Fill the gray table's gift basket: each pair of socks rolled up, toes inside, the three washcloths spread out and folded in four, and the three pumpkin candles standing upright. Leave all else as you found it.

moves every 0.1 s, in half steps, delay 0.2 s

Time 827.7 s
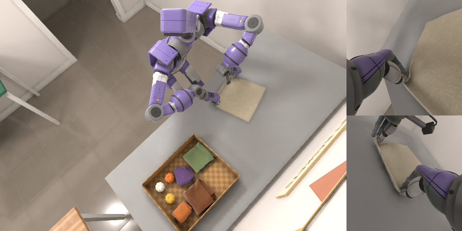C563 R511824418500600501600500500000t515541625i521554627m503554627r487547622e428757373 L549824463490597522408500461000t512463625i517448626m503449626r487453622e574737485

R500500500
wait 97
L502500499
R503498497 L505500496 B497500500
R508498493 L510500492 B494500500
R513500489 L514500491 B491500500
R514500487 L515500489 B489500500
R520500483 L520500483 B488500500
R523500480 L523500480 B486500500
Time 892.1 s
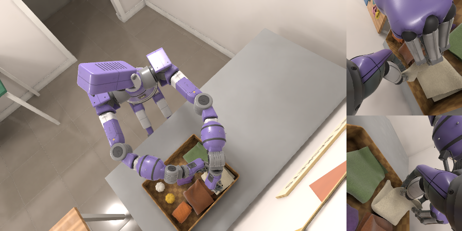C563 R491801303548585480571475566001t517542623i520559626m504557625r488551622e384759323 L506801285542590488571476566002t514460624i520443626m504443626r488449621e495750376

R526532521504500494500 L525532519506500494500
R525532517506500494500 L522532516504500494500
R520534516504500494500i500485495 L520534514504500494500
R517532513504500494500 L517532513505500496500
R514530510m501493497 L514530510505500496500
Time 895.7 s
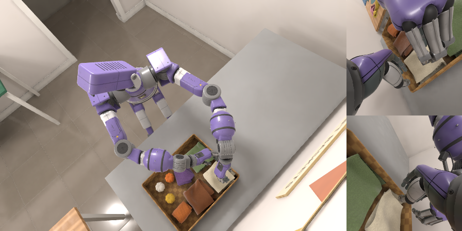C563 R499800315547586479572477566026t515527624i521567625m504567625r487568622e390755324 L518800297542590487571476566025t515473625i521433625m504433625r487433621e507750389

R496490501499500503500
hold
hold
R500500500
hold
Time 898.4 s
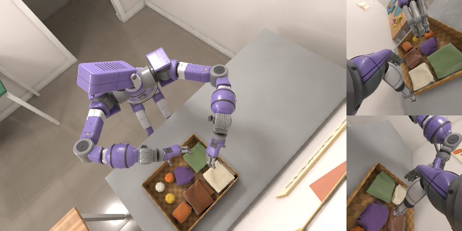C563 R456778316526594479584488552096t515488623i521606624m504606626r487607622e354728318 L507776317522596482565499576096t515512623i521394624m504394625r487393622e519743412

R435486482511524502500e438482517 L478482535494486513500
R433486483509524503500 L478482535494486513500
R434486484509524501500 L480482534495486510500
R433488483509524503500 L480482534495484510500
R437488483509522503500 L479482532495486510500
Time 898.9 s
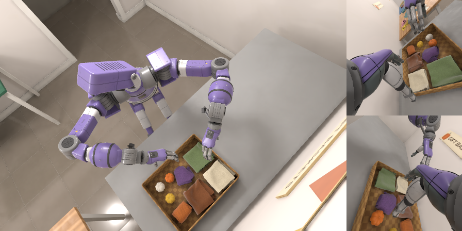C563 R439774311520596483594486531096t515487623i521606624m504606626r487607622e337723322 L501771326515597480554509583096t515512623i521394624m504394625r487393622e522743423

R444488485508520504500e451494523 L483484531495488510500
R451490487507518502500e457492523 L486486526497490509500
R463492491507514502500e470498517 L487490519498492507500
R477496493504508501500 L491494511499494504500
R488498496501504502500 L496498506
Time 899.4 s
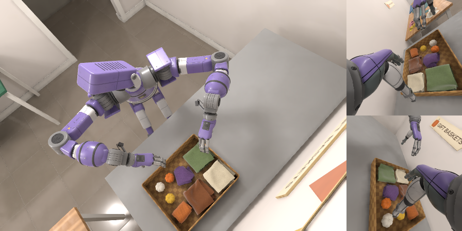C563 R424771308516598486598486512096t515488623i521606624m504606626r487607622e322723328 L496767333509597477543517589096t515512623i521394624m504394625r487393622e523743433

hold
hold
hold
hold
hold
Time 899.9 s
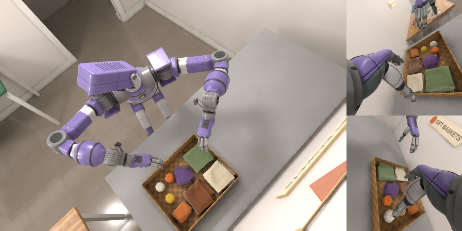C563 R421771307514598487599487509096t515488623i521606624m504606626r487607622e320723329 L495766334508597477541518589096t515512623i521394624m504394625r487393622e523743435

hold
hold
hold
hold
hold
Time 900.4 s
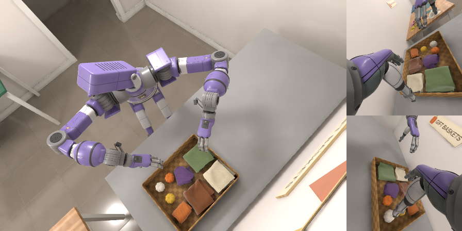C563 R421771307514598487599487509096t515488623i521606624m504606626r487607622e320723329 L495766334508597477541517589096t515512623i521394624m504394625r487393622e523743435

hold
hold
hold
hold
hold
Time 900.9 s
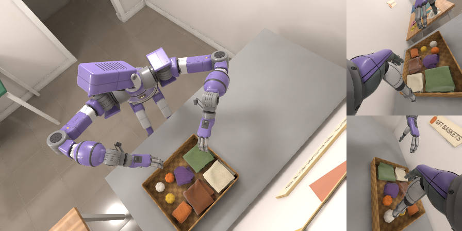C563 R421771307514598487599487509096t515488623i521606624m504606626r487607622e320723329 L495766334508597477541517589096t515512623i521394624m504394625r487393622e523743435

done
